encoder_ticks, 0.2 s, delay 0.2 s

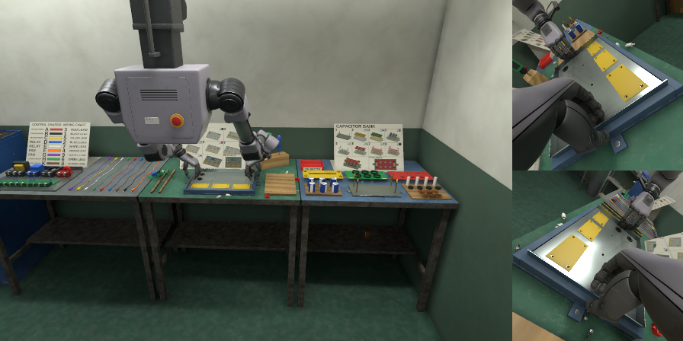R joints 29 10 60 43 -93 -94, 516 -267 825, -1 -4 -100, 0 100 -4, 19, tips 15 30 124, 22 64 126, 5 64 125, -12 63 122, -31 62 110. L joints 27 -10 63 26 -88 -86, 516 90 824, -1 3 -100, 0 100 3, 22, tips 15 -27 124, 22 -64 125, 5 -64 125, -12 -63 122, -31 -62 110. Torso joints 552. Base. Camera -1153 -393 1599, 91 6 -40, 6 -100 -1
2379,2160,2727,2541,995,975,19,15,30,124,22,64,126,5,64,125,-12,63,122,-31,62,110,2355,1938,2764,2349,1045,1067,22,15,-27,124,22,-64,125,5,-64,125,-12,-63,122,-31,-62,110,552,0,0,2048

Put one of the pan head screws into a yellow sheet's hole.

2365,2167,2810,2553,945,1021,19,15,30,124,22,64,125,5,64,125,-12,64,122,-31,64,110,2346,1931,2838,2342,987,1097,18,15,-30,125,22,-63,125,5,-64,125,-12,-62,122,-32,-64,109,552,0,0,2048
